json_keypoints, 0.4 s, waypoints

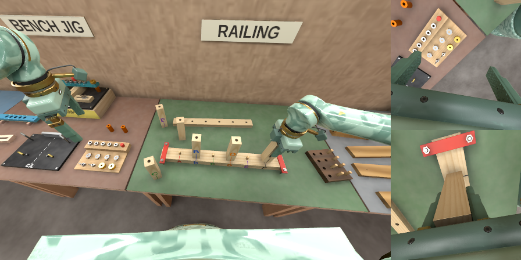R 391 -320 946, 0 0 -100, -99 11 0, 35. L 405 353 1106, -1 0 -100, -92 -40 1, 110. Base. Head -1 52. Camera 123 0 1418, 62 -2 -78, -2 -100 0
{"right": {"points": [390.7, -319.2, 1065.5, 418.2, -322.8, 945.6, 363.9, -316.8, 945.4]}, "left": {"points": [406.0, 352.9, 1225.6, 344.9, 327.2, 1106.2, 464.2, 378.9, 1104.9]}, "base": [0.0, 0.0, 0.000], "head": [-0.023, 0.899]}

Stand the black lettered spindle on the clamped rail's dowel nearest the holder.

{"right": {"points": [390.9, -319.9, 1032.4, 400.6, -321.2, 912.4, 380.5, -319.1, 912.4]}, "left": {"points": [407.6, 351.9, 1225.2, 346.3, 326.3, 1106.0, 465.6, 377.9, 1104.5]}}
